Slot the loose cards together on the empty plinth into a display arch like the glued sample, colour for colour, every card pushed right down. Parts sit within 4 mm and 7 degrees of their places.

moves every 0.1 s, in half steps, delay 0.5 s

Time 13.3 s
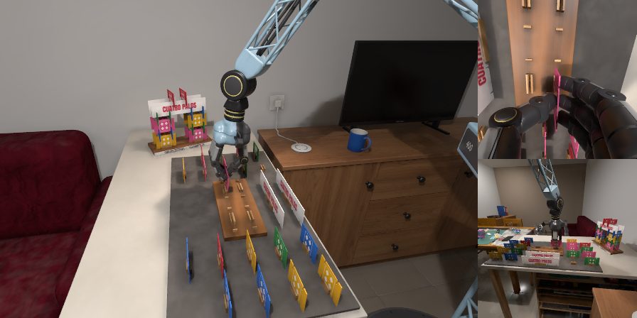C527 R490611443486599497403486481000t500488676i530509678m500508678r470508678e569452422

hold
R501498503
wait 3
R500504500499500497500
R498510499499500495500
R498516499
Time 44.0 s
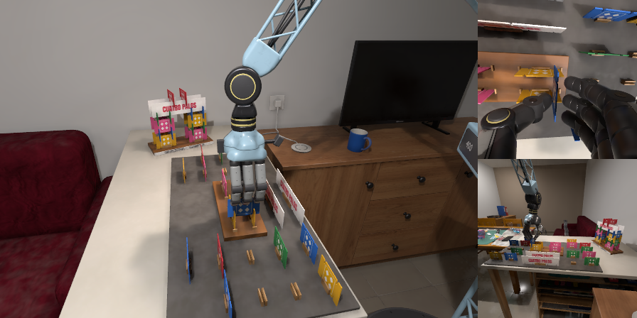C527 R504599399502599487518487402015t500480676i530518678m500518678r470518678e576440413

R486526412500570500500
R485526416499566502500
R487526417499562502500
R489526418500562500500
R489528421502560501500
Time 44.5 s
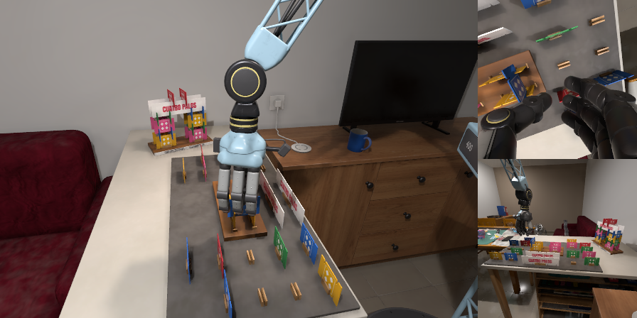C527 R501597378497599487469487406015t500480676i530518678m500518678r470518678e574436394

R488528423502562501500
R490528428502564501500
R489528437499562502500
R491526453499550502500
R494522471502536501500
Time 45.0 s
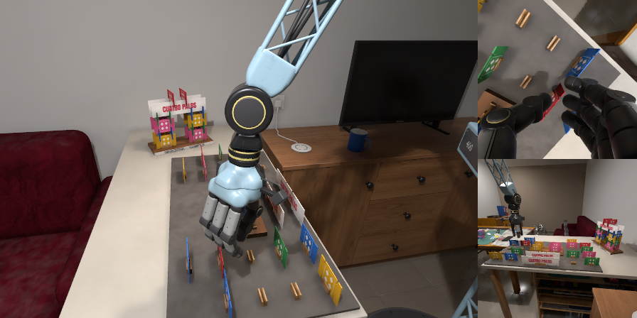C527 R498605358491599491423487437015t500480676i530519678m500518678r470518678e569439370

R498512487502518501500
hold
hold
hold
R501504498m500499499
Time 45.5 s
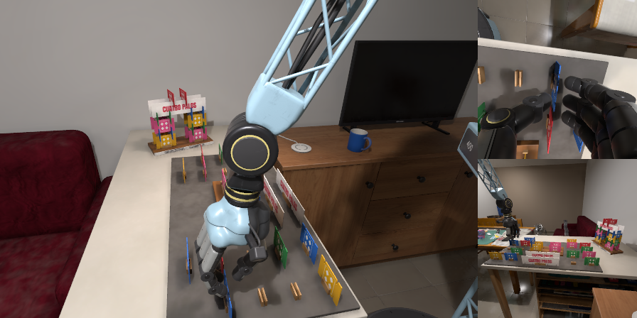C527 R496612344488599497403487479015t500480676i530519678m500518678r470518678e567444348

R500518500t500503500i500497500m500495500r500496500
R500534500t500504500i500496500m500495500r500495500
R500540500t500504500i500496500m500495500
R500532500t500504500i500496500m500495500r500495500
R501518503t500504500i500496500m500495500r500495500
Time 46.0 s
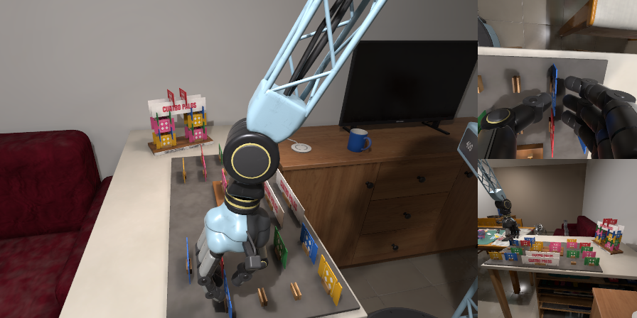C527 R496612343487599497403487481015t500480676i530519678m500518678r470518678e567445347

R499508502t500504500i500496500m500495500r500495500
R500502500t500504500i500496500m500496500r500495500
R501496498t500499500i500496500m500499500
R502472501t500501500i500499500m500499499r500499500
R501444503500498500500t500505498i500499499m500496498r500498498
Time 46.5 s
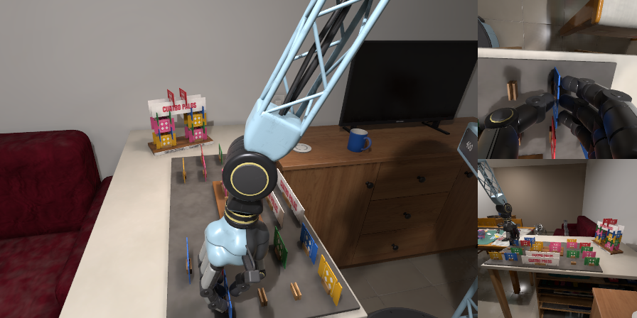C527 R496620343488599497403487481003t500485676i530513678m500511678r470511678e562450347

R501410514500490500500t500510496i500498498m500495498r500496498e548442517
R505394531500478500500t500512495i500495498m500494498r500495498e556432539
R505398557498462499500e552434569
R508414575499450497500m500493497r500495498e543446591
R508436587499446497500e529462602
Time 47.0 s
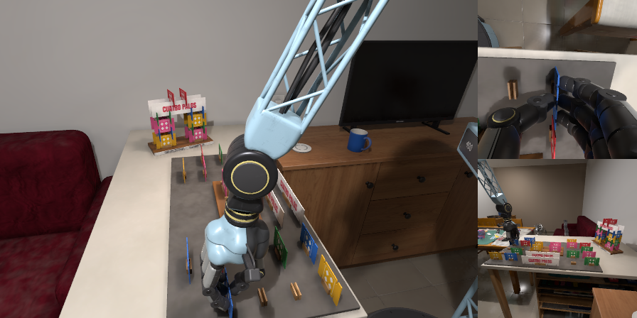C527 R496615343487599497403487481000t500486676i530510678m500509678r470508678e565446347

R508456591501446498500e521474600
R509468592500448500500e516484594
R508480594498448499500e513492590
R509484597498448499500e512498589
R509490601500446500500e509504590
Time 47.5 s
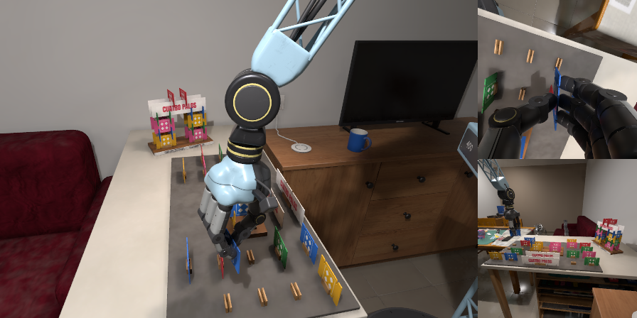C527 R497592357489599493415487450000t500488675i530509677m500508678r470508678e577432364

R508494606500444500500
R510498611501442498500
R511508617501438498500
R510522614500434500500
R510546595498436499500
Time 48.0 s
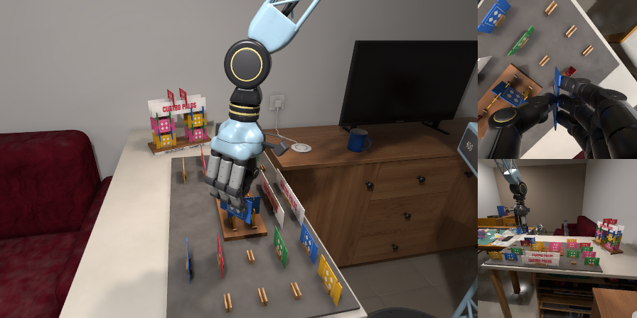C527 R499586381493599488447486417000t500488675i530509677m500508678r470508678e580430387

R506560567498444499500
R503560534500458500500
R500544512502474501500
R502522501
hold
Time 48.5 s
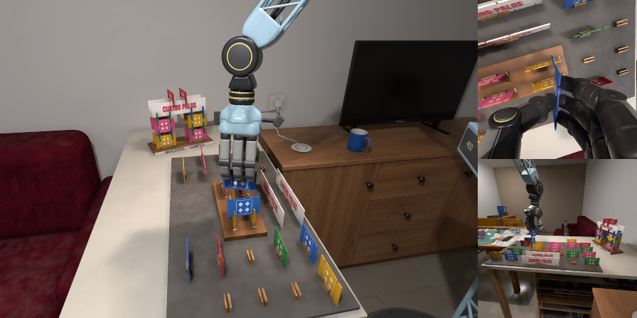C527 R501590409500599486498486401000t500488675i530509677m500508678r470508678e580436411

R500498500500500500500
R500498500
hold
hold
hold
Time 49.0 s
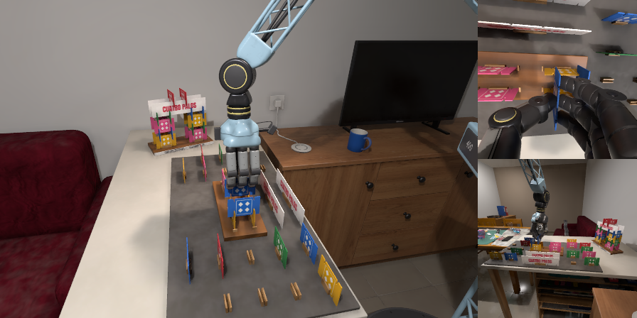C527 R502600413503599486519486403000t500488675i530509677m500508678r470508678e576443417

R500504500504498500500
R498508499506496501500
R499512497
R500516500
R502522501
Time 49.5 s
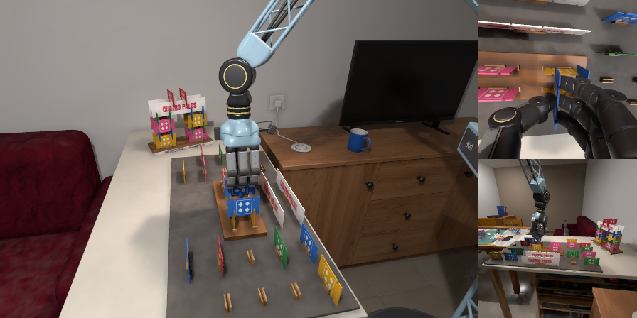C527 R502600413503599486519486403000t500488675i530509677m500508678r470508678e576443417

R500524500
R498524499
R500520500
R500512500
hold
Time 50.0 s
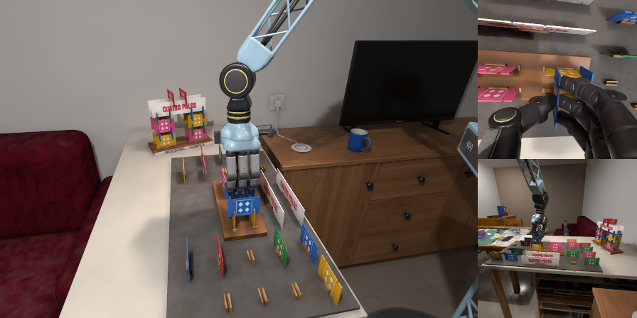C527 R502603413503599489521489403000t500488675i530509677m500508678r470508678e573445416

hold
Rt500508497i500497499m500495499r500496499
Rt500503499i500499500m500498500r500499500
Rt500499500i500501500m500501500r500501500
hold
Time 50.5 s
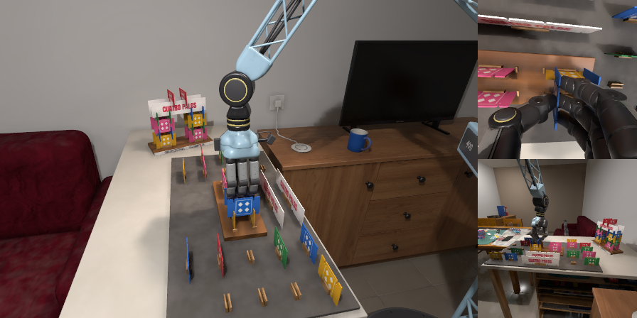C527 R502607413503599489521489403000t500488675i530509677m500508678r470508678e572447417

Rt500499500i500501500
Rt500499500i500501500m500501500r500501500
Rt500497500i500503500m500503500r500503500
Rt500492500i500507500m500509500r500509500
hold
Rt500496500i500505500
Rr500503500
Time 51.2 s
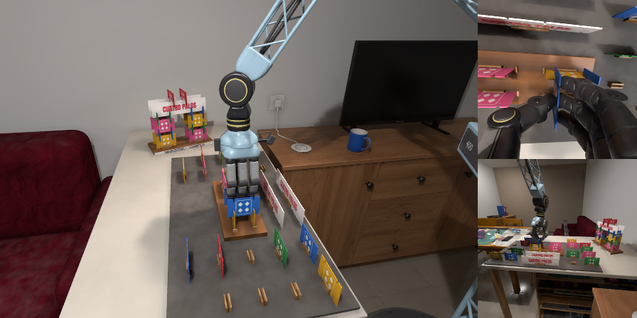C527 R502607413503599489521489403000t500486676i530511678m500510678r470509678e571447417

hold
R500494500
R500470500
R501446503500502500500
R504436521500508500500e532464489
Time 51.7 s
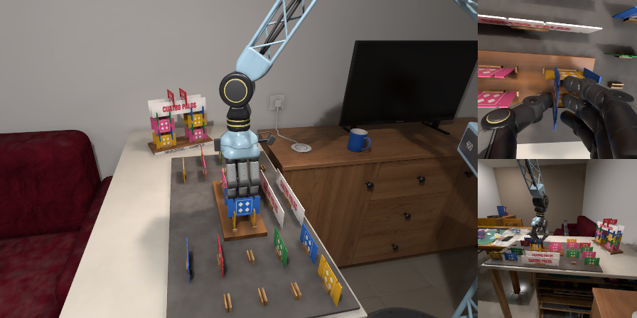C527 R502607413503599489521489403016t500479676i530518678m500518678r470518678e571447417

R506446544498520499500e531472500
R506472579498540499500e525488517
R509500608500562500500
R512522622500576500500
R512530622500580500500
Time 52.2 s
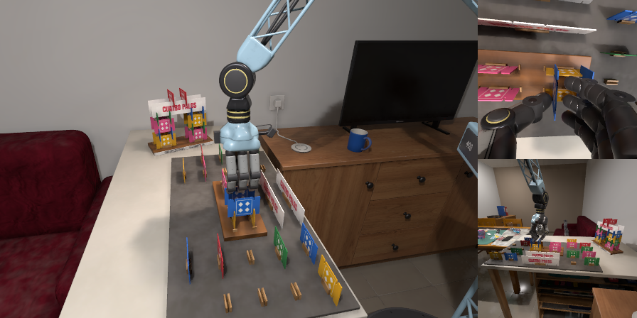C527 R502599414502599489519489402016t500479676i530518678m500519678r470518678e576442415

R512534619499580502500
R512536619499582502500
R512538619501582503500
R509538616502582501500
R510536607502580501500
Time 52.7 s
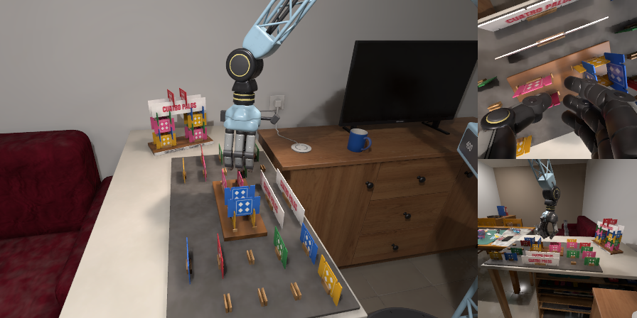C527 R504598440497599488467488406016t500479676i530518678m500519678r470518678e579443422

R508532594502574501500
R508524572502558501500e480526506
R504518547502540501500e483518501
R502510524502520501500e491508499
Re497502498
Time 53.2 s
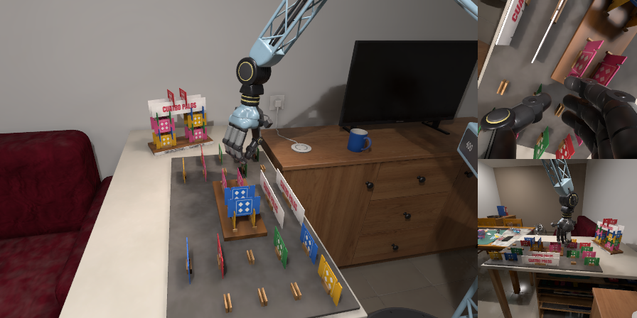C527 R506608469490599493413487452016t500479676i530518678m500519678r470518678e576451431

hold
R499498497
hold
hold
R501518498t500502500i500499500m500498500r500498500
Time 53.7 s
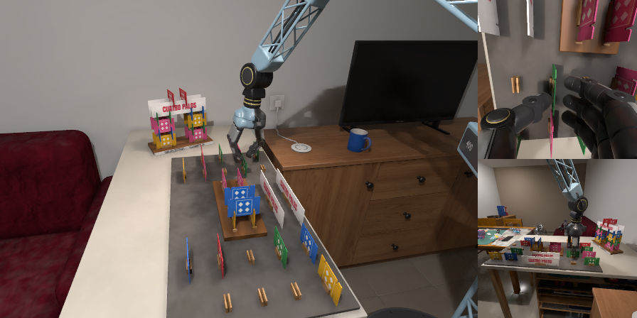C527 R507612481488599497403487481016t500479676i530518678m500519678r470518678e573456432

R502536497t500505500i500496500m500494500r500495500
R501542498
R500532500t500505500i500496500m500494499r500495500
R502518501t500505500i500496500m500494499r500495500
R500508500t500505500i500496500m500495500r500495500
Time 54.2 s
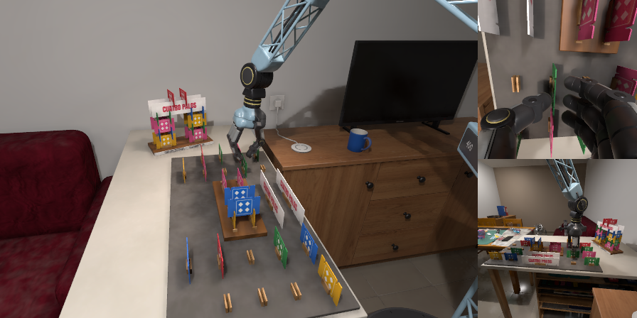C527 R507613480488599497403487481016t500479676i530518678m500518678r470518678e573456432

R500504500t500505500i500496500m500496500r500495500
R500498500t500501500i500496500m500501500r500496500
R501476498t500499500i500496501m500501500r500499500
R499450497500498500500t500505498i500499500m500497499r500498499
R497426489500486500500t500510496i500498498m500494498r500496498
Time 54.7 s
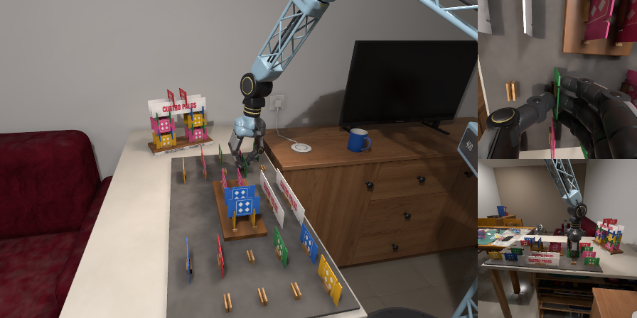C527 R507620480488599497403487481000t500486676i530512678m500510678r470511678e571461434

R496420476500470500500t500514494i500496497m500493497r500494497
R490428459500450500500t500512495
R487442441500434500500i500495498m500493498
R483460424498426499500e516476486
R480474418498424499500
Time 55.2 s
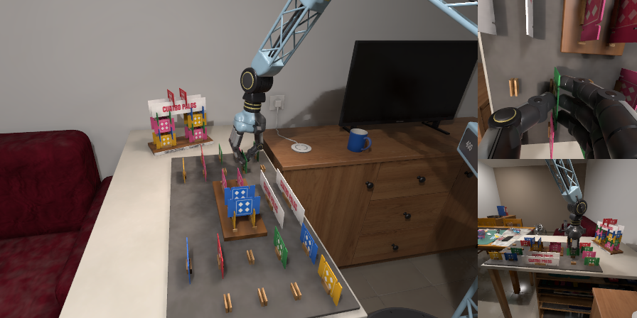C527 R507614480488599497403487479000t500487676i530510679m500509678r470509678e572457433

R477488411498422499500
R478494412500422500500
R479498415500422500500
R480500418500422500500
R483504429499424497500
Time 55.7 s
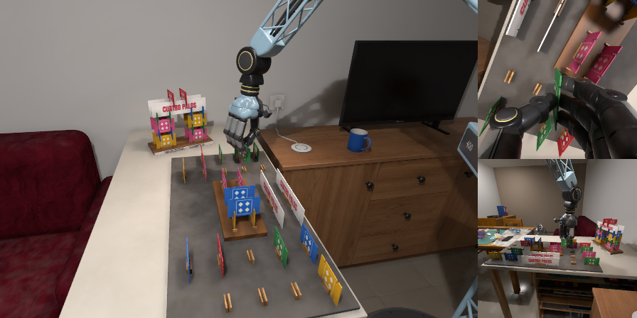C527 R504599466490599491425487435000t500488676i530510678m500509678r470508678e579447429

R486508442498430499500
R489510461498446499500
R494512475500464500500
hold
hold
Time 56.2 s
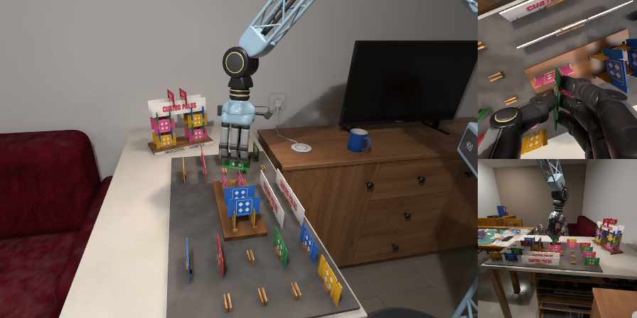C527 R499598443499599487491487401000t500488676i530510678m500509678r470508678e578447427

R500498500500500500500
hold
hold
hold
R501504503500498500500
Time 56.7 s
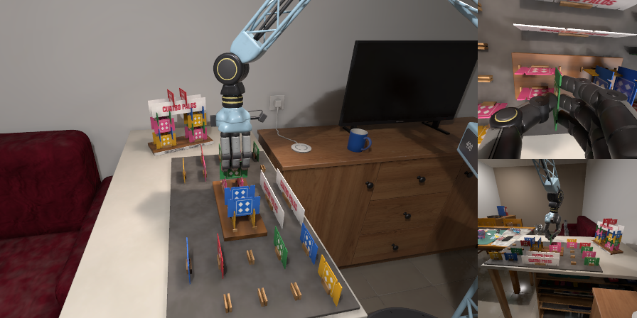C527 R497600437503599488519487403000t500488676i530510678m500509678r470508678e576449427

R501508503501496498500
R501514503
R500518500
R500522500
R500524500
R500522500
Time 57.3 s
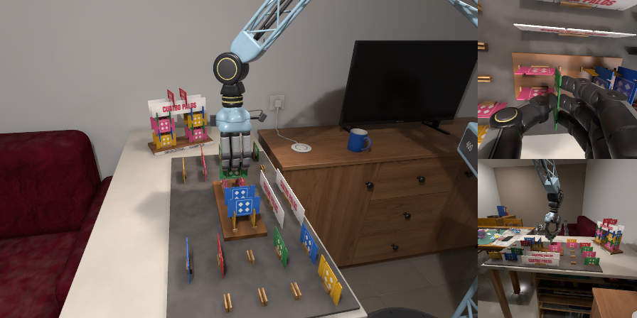C527 R497600437503599488520487403000t500488676i530510678m500509678r470508678e575450428

R500520500
hold
hold
hold
Rt500508497m500494498r500497499
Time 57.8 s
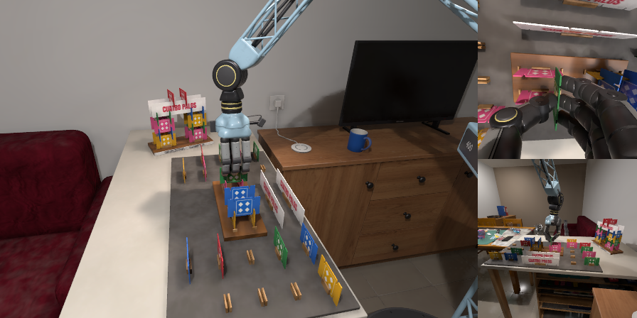C527 R497605437504599488521487403000t500488676i530510678m500509678r470508678e573453428

R500502500t500503499i500499499m500498499r500499499
Rt500499500i500501500m500501500r500501500
hold
Rt500499500i500501500m500501500r500501500
Rt500499500i500501500m500501500
Rt500497500i500503500m500503500r500503500
Rt500493500i500506500m500507500r500507500
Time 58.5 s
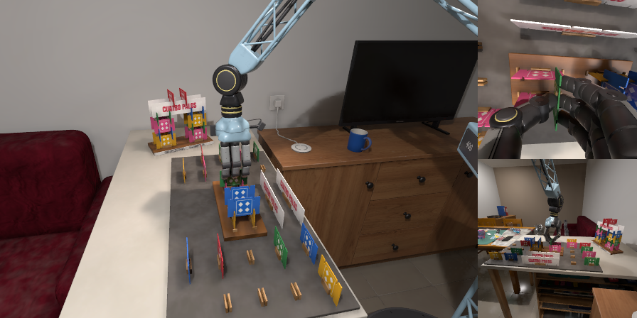C527 R497607437503599488521488403000t500488676i530511678m500510679r470509678e573454429

Rt500493500i500506500m500508500r500508500
hold
Rm500503499
hold
R502496501
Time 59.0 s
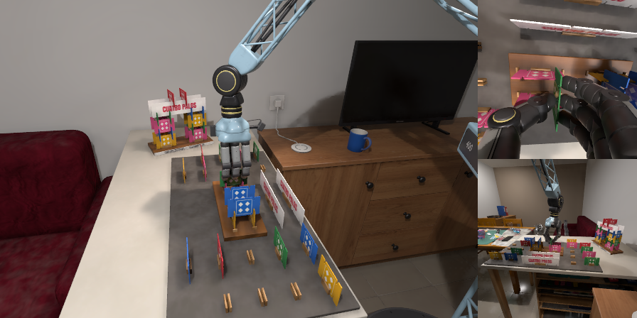C527 R497607437504599488521488403006t500484676i530514678m500513679r470512678e573454429

R502472501
R501444503
R496434519500508500500e522468490
R493446542498518499500e517480499
R485474580498540499500
R480500607500562500500
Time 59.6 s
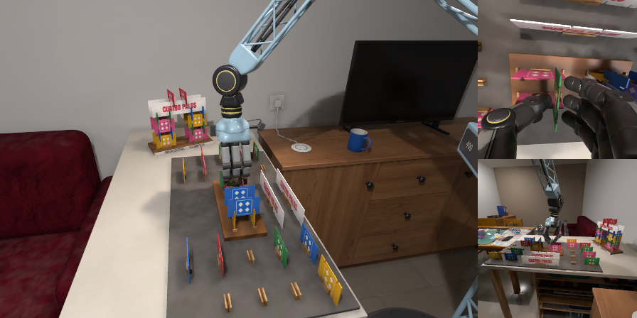C527 R497607437504599488521488403016t500479676i530518678m500519678r470518678e573453429

R477522619500576500500
R477530619501580503500
R477536619501582503500
R477538619501582503500
R477540619502582501500
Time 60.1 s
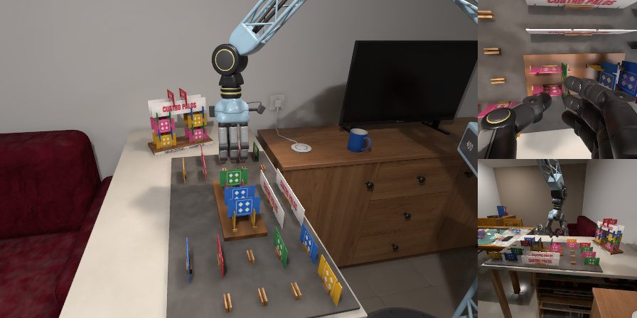C527 R496595445502599487507487401017t500479676i530518678m500519678r470519678e577449428

R477540615502582501500
R478536606503582502500
R482532595503576502500
R484526572503560502500
R489518549502540501500
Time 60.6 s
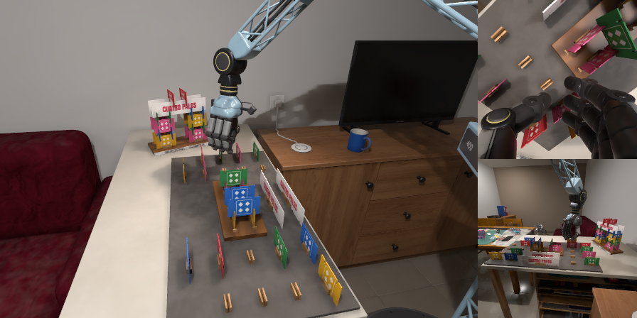C527 R489603478493599489437487424017t500479676i530518678m500519678r470519678e571464438

R494510525502520501500
hold
hold
hold
hold
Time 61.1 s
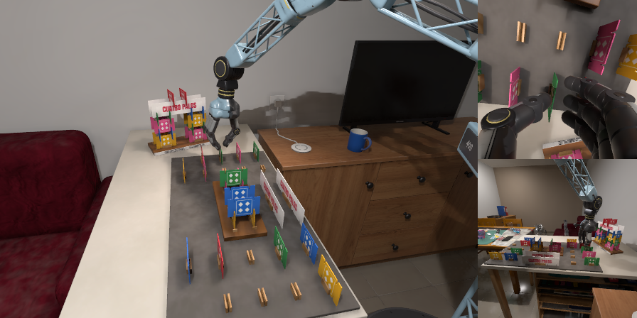C527 R484612502488599495404487475017t500479676i530518678m500519678r470519678e565478442

R502518501t500504500i500497500m500497500r500497500
R503534499502500501500t500506500i500495500m500496500r500495500
R503542499
R500530500t500506500i500495500m500496500r500495500
R500518500t500506500i500495500m500496500r500495500
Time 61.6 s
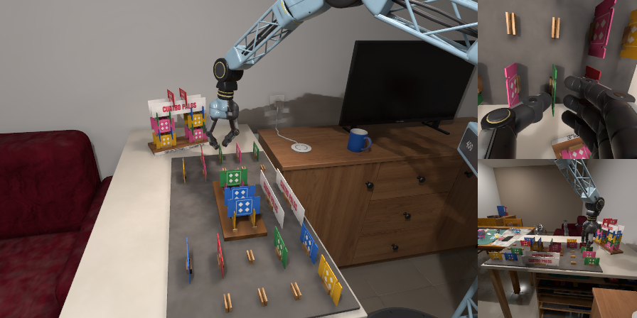C527 R484612504488599497403487480017t500479676i530518678m500519678r470519678e565479442

R500510500t500506500i500495500m500496500r500495500
Ri500495500m500496500r500495500
R500496500t500500499i500500499m500496501r500496500
R500476500t500500499i500500499m500496500r500500499e502484489
R501450498500498500500t500505498i500497499m500500499r500498499
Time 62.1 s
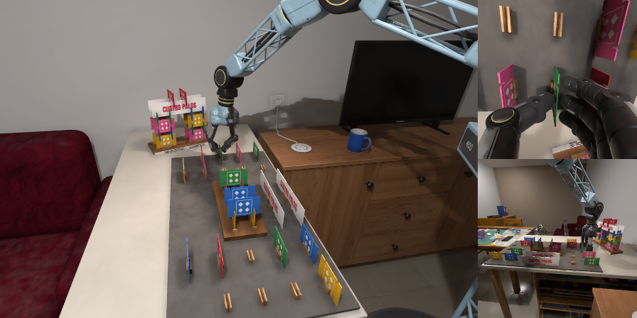C527 R484619504487599497403487480006t500486676i530513678m500514678r470513678e563483443

R504428486500486500500t500510497i500495499m500499499r500497499
R506428471500470500500t500514495i500493498m500497498r500494498
R512446446500450500500t500513494i500493497m500495497r500492497
R517468422498434499500i500492497m500494497
R520480405498426499500
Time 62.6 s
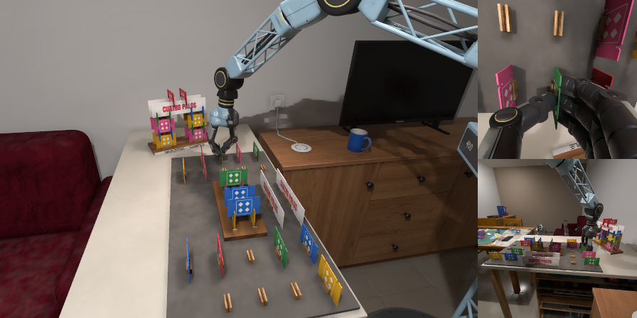C527 R484617504487599497403487480000t500487676i530511678m500510679r470509678e564480442

R521482400499424497500t500512495m500495498
R520482398499422497500
R518484397499422497500
R519486399498422499500e514464481
R518486401498422499500
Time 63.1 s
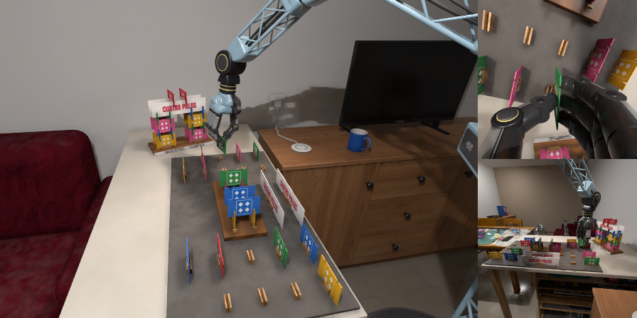C527 R487604491488599493418486445000t500490676i530510678m500510677r470510678e571466439

R517490410498424499500
R513496424499428497500
R510504445499446497500
R506508464498464499500
R502506480498482499500
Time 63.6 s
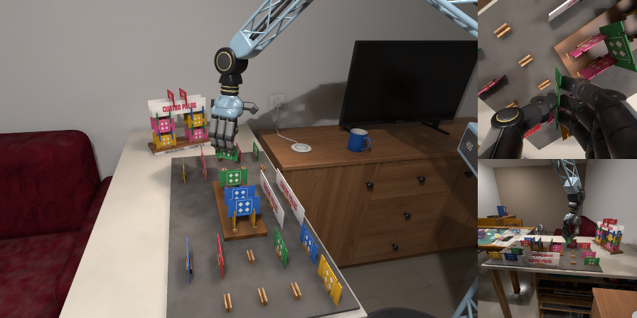C527 R492600466495599488471487405000t500490676i530510678m500510677r470510678e575455434

hold
hold
hold
R501502503502502501500
R500506504
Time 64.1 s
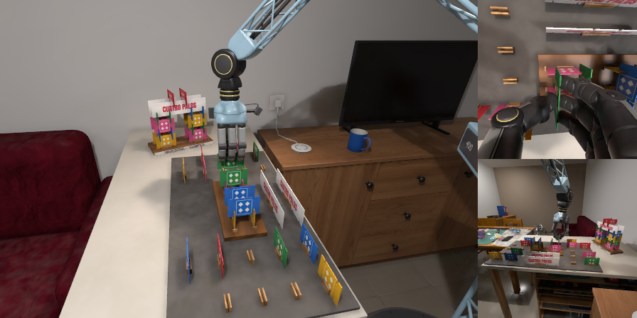C527 R495599451502599488517487402000t500490676i530510678m500510677r470510678e576453433

R499512502502502501500
R500518500
R500522500
R500524500
R500522500
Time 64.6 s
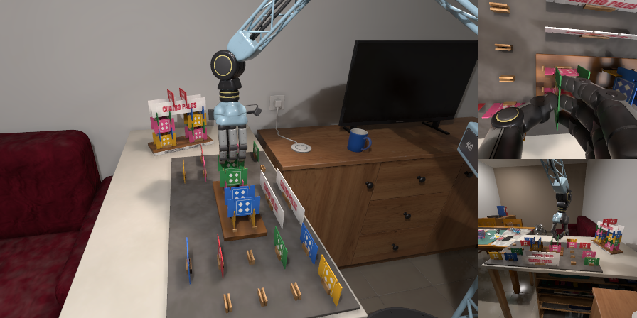C527 R495600450502599488519488403000t500490676i530510678m500510677r470510678e576454433

R500520500
R500512500
hold
hold
Rt500509496i500495498m500496498r500493497
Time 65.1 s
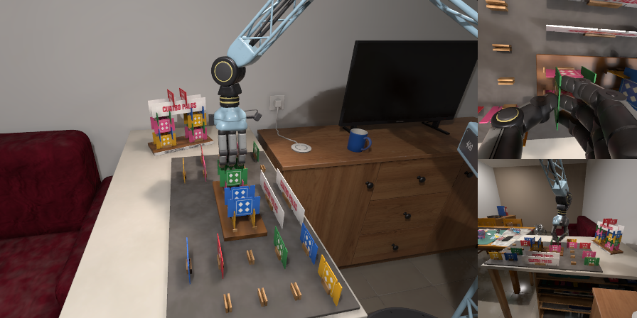C527 R495605450502599488519488402000t500490676i530510678m500510677r470510678e574457434

Rt500503499i500498500m500499500r500498499
Rt500499500i500501500m500501500r500501500
hold
Rt500499500m500501500r500501500
Rt500499500i500501500m500501500r500501500
Rt500497500i500503500m500503500r500503500
Rt500492499i500507500m500507500r500506500
Rt500492499m500508500r500507499
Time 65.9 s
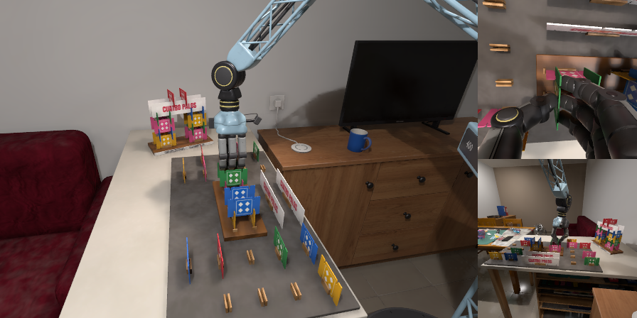C527 R495607450502599488519488402000t500488676i530511679m500511678r470511679e573457434

Rm500505501
Rt500497500m500502500r500502500
Rm500499500
R500496500m500499500
R500472500
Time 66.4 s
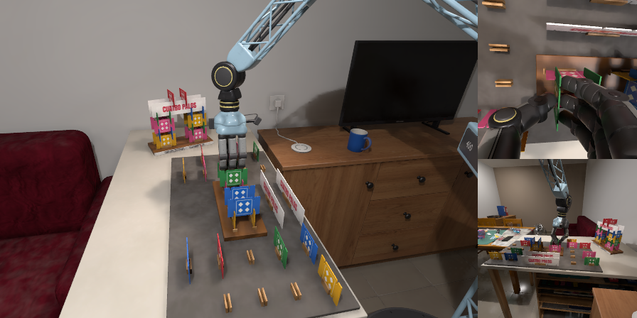C527 R495607450502599488519488402009t500484676i530515678m500516678r470515679e573458434

R500446500
R498436503500508500500
R491446511500520500500
R478470524500540500500
R465490535500560500500
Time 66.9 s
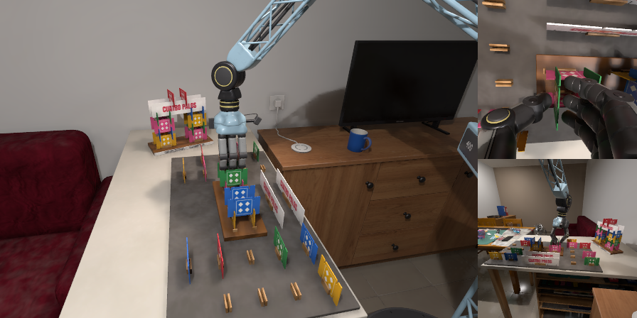C527 R495606450502599488519488402016t500479676i530518679m500519678r470518678e574456434

R455512543498574499500
R449528549500578500500e459542491
R446538551499580502500e454548491
R447542549501580503500
R450542547501582503500
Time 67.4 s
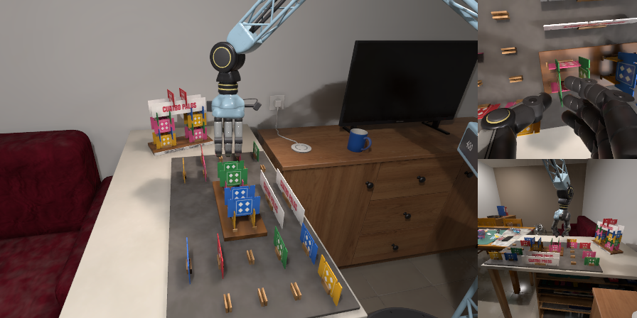C527 R492595454499599488499488401016t500479676i530518679m500519678r470518678e577451432

R455542543502582501500
R463536534502580501500
R470532526501574503500
R481526519501558503500
R490520513502540501500
